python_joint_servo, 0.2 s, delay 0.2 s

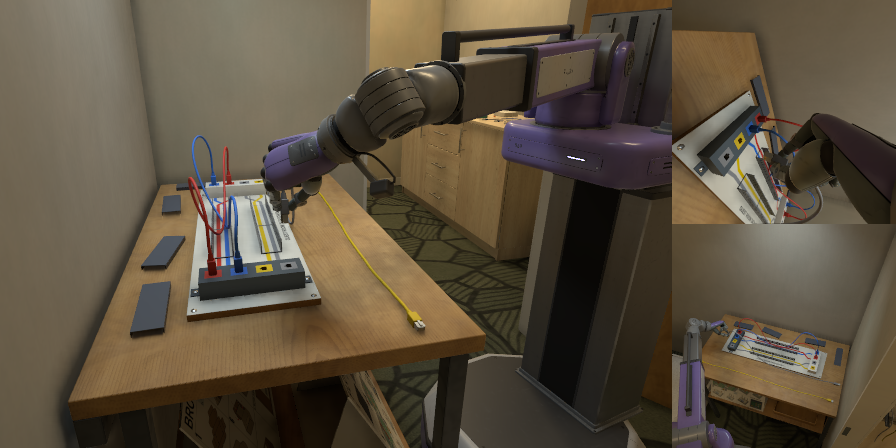R joints -21 87 166 -54 -75 26, 738 88 142, -13 -68 -72, 98 -18 0, 0, tips 16 41 122, 16 63 122, 7 33 70, -7 29 63, -17 31 56. Torso joints 689. Base. Camera 936 709 349, -38 -86 -35, -91 41 0
arm.servo_j([-0.369, 1.510, 0.166, -0.948, -1.313, 0.450])
arm.gripper.move(0.000)
arm.move_thumb(0.016, 0.041, 0.122)
arm.move_index(0.016, 0.063, 0.122)
arm.move_middle(0.007, 0.033, 0.070)
arm.move_ring(-0.007, 0.029, 0.063)
arm.move_little(-0.017, 0.031, 0.056)
torso.move(0.689)
base.move(0.000, 0.000, 0.000)

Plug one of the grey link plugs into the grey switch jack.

arm.servo_j([-0.408, 1.358, 0.195, -1.173, -1.378, 0.485])
arm.move_thumb(0.020, 0.071, 0.105)
arm.move_index(0.021, 0.033, 0.110)
arm.move_ring(-0.008, 0.029, 0.062)
arm.move_little(-0.016, 0.031, 0.056)
